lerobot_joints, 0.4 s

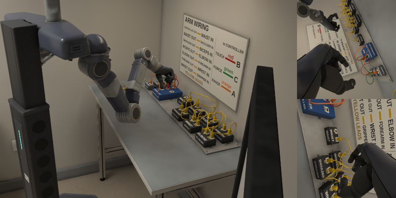R joints 5 35 -26 100 -13 -95 -9, 552 -173 987, 13 -48 -87, 96 26 0, 23, tips 17 20 106, 16 74 107, 7 43 75, -10 40 66, -21 39 60. L joints 95 48 -77 122 85 -61 -97, 457 242 1053, 85 1 -53, -1 100 0, 20, tips 15 -23 124, 15 -71 126, 6 -44 74, -10 -41 66, -21 -39 60. Torso joints 601. Base. Camera -554 -1204 1637, 62 66 -43, 74 -67 3
{"right_j1.pos": 4.8, "right_j2.pos": 34.8, "right_j3.pos": -26.5, "right_j4.pos": 100.4, "right_j5.pos": -13.5, "right_j6.pos": -95.1, "right_j7.pos": -8.9, "right_grip.pos": 24, "right_thumb_x.pos": 16.6, "right_thumb_y.pos": 20.5, "right_thumb_z.pos": 106.2, "right_index_x.pos": 16.5, "right_index_y.pos": 73.6, "right_index_z.pos": 107.3, "right_middle_x.pos": 6.6, "right_middle_y.pos": 43.4, "right_middle_z.pos": 74.8, "right_ring_x.pos": -9.8, "right_ring_y.pos": 40.0, "right_ring_z.pos": 65.8, "right_little_x.pos": -21.4, "right_little_y.pos": 39.0, "right_little_z.pos": 59.6, "left_j1.pos": 94.6, "left_j2.pos": 48.0, "left_j3.pos": -76.8, "left_j4.pos": 122.3, "left_j5.pos": 85.4, "left_j6.pos": -61.1, "left_j7.pos": -96.9, "left_grip.pos": 20, "left_thumb_x.pos": 15.1, "left_thumb_y.pos": -22.8, "left_thumb_z.pos": 124.3, "left_index_x.pos": 15.1, "left_index_y.pos": -70.9, "left_index_z.pos": 125.5, "left_middle_x.pos": 6.4, "left_middle_y.pos": -43.7, "left_middle_z.pos": 73.9, "left_ring_x.pos": -10.1, "left_ring_y.pos": -40.6, "left_ring_z.pos": 65.9, "left_little_x.pos": -21.0, "left_little_y.pos": -39.2, "left_little_z.pos": 59.5, "t1.pos": 601.1, "forward.pos": 0.0, "left.pos": 0.0, "turn_left.pos": 0.0}

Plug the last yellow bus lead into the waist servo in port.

{"right_j1.pos": 4.8, "right_j2.pos": 34.9, "right_j3.pos": -26.5, "right_j4.pos": 100.2, "right_j5.pos": -13.5, "right_j6.pos": -95.0, "right_j7.pos": -8.8, "right_grip.pos": 24, "right_thumb_x.pos": 16.5, "right_thumb_y.pos": 20.5, "right_thumb_z.pos": 106.3, "right_index_x.pos": 16.4, "right_index_y.pos": 73.4, "right_index_z.pos": 107.2, "right_middle_x.pos": 6.6, "right_middle_y.pos": 43.4, "right_middle_z.pos": 74.9, "right_ring_x.pos": -9.9, "right_ring_y.pos": 40.1, "right_ring_z.pos": 66.0, "right_little_x.pos": -21.2, "right_little_y.pos": 39.1, "right_little_z.pos": 60.1, "left_j1.pos": 94.5, "left_j2.pos": 48.0, "left_j3.pos": -76.8, "left_j4.pos": 122.1, "left_j5.pos": 85.4, "left_j6.pos": -61.1, "left_j7.pos": -96.9, "left_grip.pos": 21, "left_thumb_x.pos": 15.0, "left_thumb_y.pos": -22.9, "left_thumb_z.pos": 124.3, "left_index_x.pos": 15.0, "left_index_y.pos": -70.5, "left_index_z.pos": 125.5, "left_middle_x.pos": 6.3, "left_middle_y.pos": -44.0, "left_middle_z.pos": 73.7, "left_ring_x.pos": -10.1, "left_ring_y.pos": -40.7, "left_ring_z.pos": 65.7, "left_little_x.pos": -20.7, "left_little_y.pos": -39.3, "left_little_z.pos": 59.7, "t1.pos": 601.1, "forward.pos": 10.1, "left.pos": -15.0, "turn_left.pos": 5.3}
